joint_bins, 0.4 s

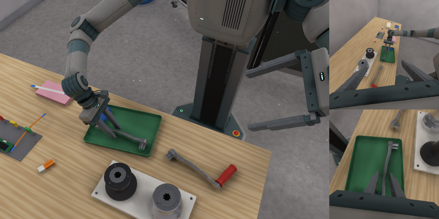R joints 35 46 -45 101 -102 83 -60, 536 -236 26, -7 43 -90, 99 15 0, 36. L joints 57 54 -19 121 -68 89 5, 495 210 439, 12 -74 -66, -88 -39 27, 128. Torso joints 771. Camera 935 207 905, -53 -29 -80, -47 88 0

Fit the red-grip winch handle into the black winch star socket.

142 145 139 137 150 145 130 109 105 119 115 126 105 131 78 189 128
